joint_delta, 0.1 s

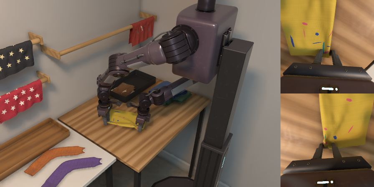R joints 0 1 -55 75 18 -70 22, 316 42 814, 11 -3 -99, 28 -96 6, 30. L joints 62 1 -127 34 -43 13 -27, 519 101 814, -2 -6 -100, -28 96 -5, 30. Torso joints 942. Base. Camera -292 1059 1822, 44 -72 -54, -85 -53 3

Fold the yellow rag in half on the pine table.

R500498501496499502500494 L498497499494500503499494 B500500500
